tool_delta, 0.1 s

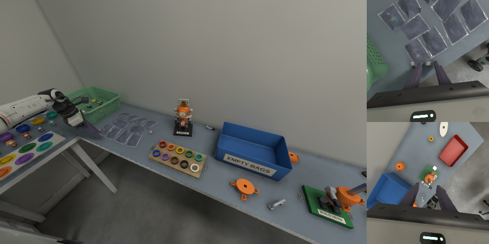R 518 274 154, 0 100 0, 12 0 -99, 58. L -485 493 483, 18 97 16, 65 0 -76, 42. Base. Head 13 40. Camera 525, 0 64 77, 100 0 0

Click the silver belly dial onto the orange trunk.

R500500500 L497500512500500500500 B500500500
